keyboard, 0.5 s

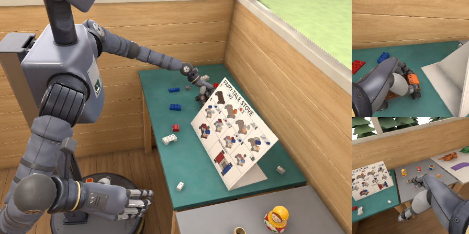R -92 581 374, 25 71 66, 93 0 -36, 96, tips 15 -12 123, 21 106 124, 4 106 125, -13 107 122, -28 104 102. L 228 893 1123, 15 75 -64, -97 0 -23, 18, tips 16 -24 124, 16 -68 126, 7 -45 63, -10 -43 56, -22 -41 51. Base. Camera 1723, 3 67 74, 100 -5 0

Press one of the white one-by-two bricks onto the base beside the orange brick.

L> r17 w3 z9 thumb -1 5 0 index -1 -8 0 middle -1 1 8 ring 0 2 6 little 0 2 5
